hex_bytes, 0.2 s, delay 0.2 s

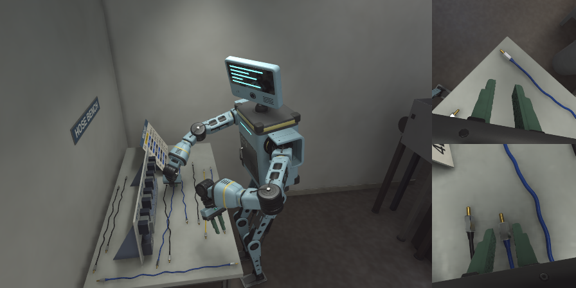R -269 1066 1359, -4 87 49, 100 0 6, 25. L 28 934 862, 33 86 -38, -78 2 -63, 25. Base. Camera 1085, 0 49 87, 100 -1 0

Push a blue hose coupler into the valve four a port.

8017FA802800800800FFB800800800800800800C5D800800800
